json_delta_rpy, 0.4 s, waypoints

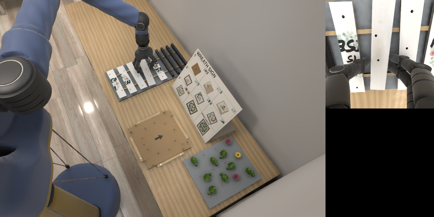R 634 -577 31, -1 1 -100, -27 96 2, 48, tips 0 -36 177, 15 35 178, -15 35 178. Base. Camera -342 -615 1187, 50 -3 -87, -9 -100 -2

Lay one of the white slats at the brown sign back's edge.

{"arm": {"position": {"x": 0.1, "y": 0.9, "z": -2.7}, "rotation": {"roll": -0.1, "pitch": -0.1, "yaw": 0.0}, "grip": 0.29, "thumb": {"thumb_x": 0.0, "thumb_y": 3.8, "thumb_z": -0.2}, "index": {"index_x": 0.0, "index_y": -4.0, "index_z": 0.0}, "middle": {"middle_x": 0.0, "middle_y": -4.9, "middle_z": 0.0}}}
